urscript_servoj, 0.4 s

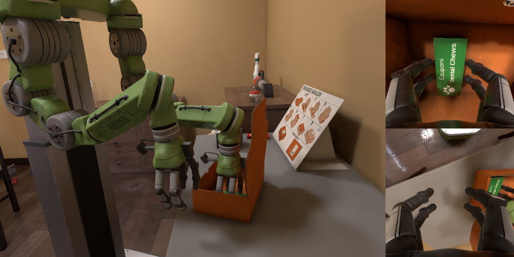R joints 6 -33 80 69 131 142 34, 454 -211 934, 11 10 -99, 5 99 10, 60, tips 19 -38 147, 18 38 146, -18 38 146, -18 -38 147. L joints -26 10 45 40 39 -117 -28, 527 -18 818, 0 0 -100, 5 100 0, 64, tips 19 39 147, 18 -41 147, -18 -41 147, -18 39 146. Torso joints 725. Base. Camera 685 -691 1255, -36 89 -29, 93 35 -7
servoj([0.1086, -0.5692, 1.3916, 1.2022, 2.2836, 2.4870, 0.5887]) # right
rq_move(134) # right
set_thumb([0.019, -0.038, 0.147]) # right
set_index([0.018, 0.038, 0.146]) # right
set_middle([-0.018, 0.038, 0.146]) # right
set_ring([-0.018, -0.038, 0.147]) # right
servoj([-0.4524, 0.1693, 0.7940, 0.6971, 0.6781, -2.0376, -0.4823]) # left
rq_move(125) # left
set_thumb([0.019, 0.039, 0.147]) # left
set_index([0.018, -0.041, 0.147]) # left
set_middle([-0.018, -0.041, 0.147]) # left
set_ring([-0.018, 0.039, 0.146]) # left
set_torso([0.725])
set_base([0.000, 0.000, 0.0000])

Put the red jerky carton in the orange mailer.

servoj([0.1086, -0.5709, 1.3925, 1.2036, 2.2832, 2.4875, 0.5884]) # right
set_thumb([0.019, -0.039, 0.146]) # right
set_index([0.018, 0.037, 0.147]) # right
set_middle([-0.018, 0.038, 0.147]) # right
set_ring([-0.018, -0.037, 0.146]) # right
servoj([-0.4547, 0.1220, 1.0505, 0.6608, 0.8434, -2.3135, -0.3133]) # left
rq_move(128) # left
set_index([0.018, -0.040, 0.147]) # left
set_middle([-0.018, -0.040, 0.147]) # left
